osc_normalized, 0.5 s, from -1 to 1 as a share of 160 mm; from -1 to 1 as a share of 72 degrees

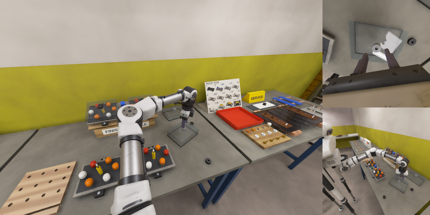R 740 -337 108, 0 0 -100, 70 -71 0, 48. Base. Camera 256 -26 583, 81 -25 -53, -29 -96 0

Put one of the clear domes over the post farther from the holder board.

[0.014, 0.001, -0.105, 0.000, 0.000, 0.000, 0.13, 0.000, 0.000, 0.000]
